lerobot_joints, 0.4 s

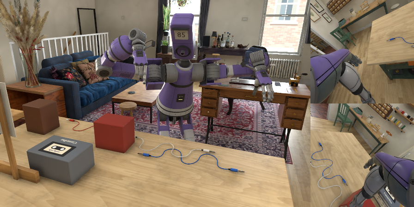R joints 153 76 -73 123 -83 102 -132, 391 -285 359, 0 1 -100, 100 -1 0, 70, tips 15 -11 123, 15 104 124, 6 44 74, -10 40 66. L joints 137 95 -78 130 86 -83 36, 400 347 243, 0 0 -100, -100 0 0, 96, tips 15 12 123, 21 -106 124, 4 -106 125, -13 -107 122. Torso joints 390. Base. Camera 1551 -389 646, -93 13 -34, 14 99 0
{"right_j1.pos": 152.7, "right_j2.pos": 75.7, "right_j3.pos": -72.8, "right_j4.pos": 122.8, "right_j5.pos": -83.3, "right_j6.pos": 101.8, "right_j7.pos": -131.9, "right_grip.pos": 73, "right_thumb_x.pos": 15.2, "right_thumb_y.pos": -10.9, "right_thumb_z.pos": 123.4, "right_index_x.pos": 15.3, "right_index_y.pos": 103.8, "right_index_z.pos": 124.3, "right_middle_x.pos": 6.0, "right_middle_y.pos": 43.7, "right_middle_z.pos": 74.3, "right_ring_x.pos": -10.0, "right_ring_y.pos": 40.4, "right_ring_z.pos": 66.0, "left_j1.pos": 136.7, "left_j2.pos": 94.6, "left_j3.pos": -78.5, "left_j4.pos": 130.2, "left_j5.pos": 86.0, "left_j6.pos": -82.8, "left_j7.pos": 36.0, "left_grip.pos": 100, "left_thumb_x.pos": 15.0, "left_thumb_y.pos": 12.0, "left_thumb_z.pos": 123.1, "left_index_x.pos": 21.1, "left_index_y.pos": -105.7, "left_index_z.pos": 124.2, "left_middle_x.pos": 4.0, "left_middle_y.pos": -106.2, "left_middle_z.pos": 125.3, "left_ring_x.pos": -12.5, "left_ring_y.pos": -106.9, "left_ring_z.pos": 121.5, "t1.pos": 390.3, "forward.pos": 0.0, "left.pos": 0.0, "turn_left.pos": 0.0}

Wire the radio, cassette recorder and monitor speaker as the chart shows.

{"right_j1.pos": 145.0, "right_j2.pos": 70.9, "right_j3.pos": -76.7, "right_j4.pos": 131.4, "right_j5.pos": -91.7, "right_j6.pos": 95.5, "right_j7.pos": -114.7, "right_grip.pos": 44, "right_thumb_x.pos": 15.3, "right_thumb_y.pos": 7.8, "right_thumb_z.pos": 118.8, "right_index_x.pos": 15.4, "right_index_y.pos": 84.3, "right_index_z.pos": 116.6, "right_middle_x.pos": 5.8, "right_middle_y.pos": 43.3, "right_middle_z.pos": 75.1, "right_ring_x.pos": -10.1, "right_ring_y.pos": 40.0, "right_ring_z.pos": 66.5, "left_j1.pos": 136.7, "left_j2.pos": 94.6, "left_j3.pos": -78.5, "left_j4.pos": 130.2, "left_j5.pos": 86.0, "left_j6.pos": -82.8, "left_j7.pos": 36.0, "left_grip.pos": 100, "left_thumb_x.pos": 15.0, "left_thumb_y.pos": 12.0, "left_thumb_z.pos": 123.1, "left_index_x.pos": 21.1, "left_index_y.pos": -105.7, "left_index_z.pos": 124.2, "left_middle_x.pos": 4.0, "left_middle_y.pos": -106.2, "left_middle_z.pos": 125.3, "left_ring_x.pos": -12.5, "left_ring_y.pos": -106.9, "left_ring_z.pos": 121.5, "t1.pos": 390.2, "forward.pos": -0.1, "left.pos": 0.0, "turn_left.pos": 0.0}
